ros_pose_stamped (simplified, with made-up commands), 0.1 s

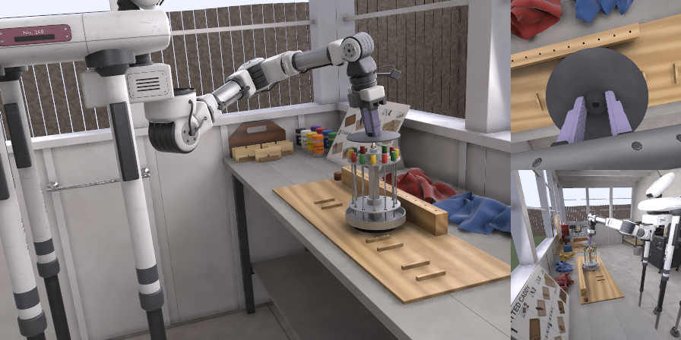R 749 -115 1118, 17 0 -98, 0 -100 0, 27. Base. Camera 111 -1238 1376, 25 93 -26, 96 -28 -8
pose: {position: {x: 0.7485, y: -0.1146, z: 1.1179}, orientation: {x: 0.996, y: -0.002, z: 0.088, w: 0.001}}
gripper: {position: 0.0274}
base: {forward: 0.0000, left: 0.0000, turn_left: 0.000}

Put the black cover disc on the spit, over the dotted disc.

pose: {position: {x: 0.7486, y: -0.1141, z: 1.1180}, orientation: {x: 0.996, y: -0.002, z: 0.088, w: 0.000}}
gripper: {position: 0.0176}
base: {forward: -0.0001, left: -0.0002, turn_left: 0.000}
